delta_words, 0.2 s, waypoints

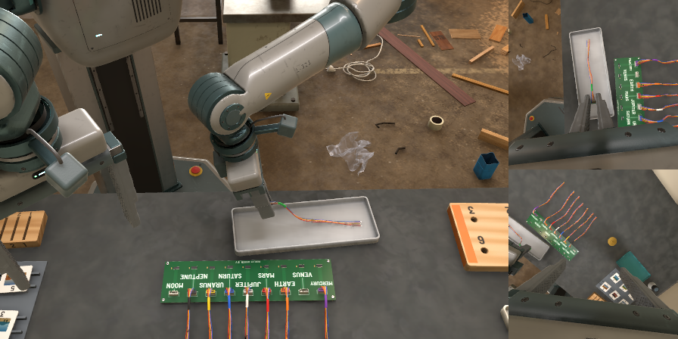R -210 487 309, 0 100 0, -80 0 -61, 128. L 17 702 523, 26 96 3, 11 0 -99, 14. Camera 781, 0 75 66, 100 1 0

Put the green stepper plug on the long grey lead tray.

R right 0 tipaway 0 L left 16 down 36 near 2 tipaway 0 close 9
